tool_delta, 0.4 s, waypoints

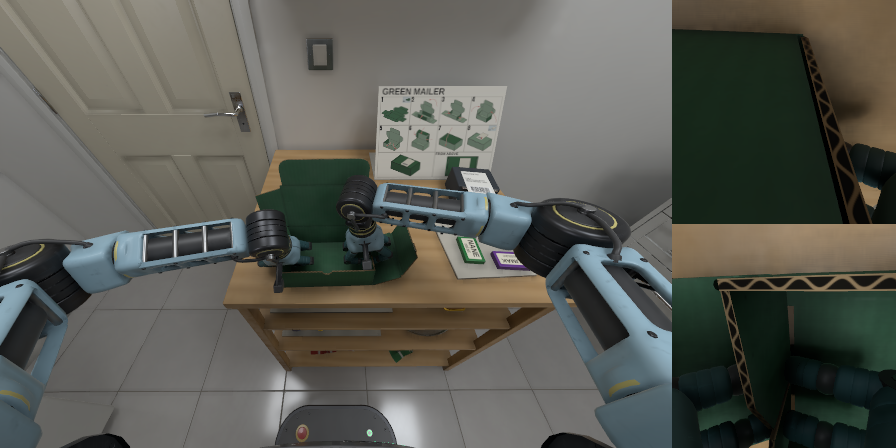R 84 493 335, 20 98 6, -98 20 0, 0, tips 19 -7 109, 19 7 109, -19 6 104, -19 -7 108. L -126 494 339, -5 91 41, -100 -2 -6, 21, tips 18 14 109, 19 -23 109, -19 -15 108, -19 22 109. Base. Head 0 47. Camera 503, 0 73 68, 100 0 0

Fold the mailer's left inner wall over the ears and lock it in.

R499500502500500500500t500509494i500488491m500487487r500515486 L498501499501498499502t500502499i500499501m500498500r500500500 B500500500 E501500
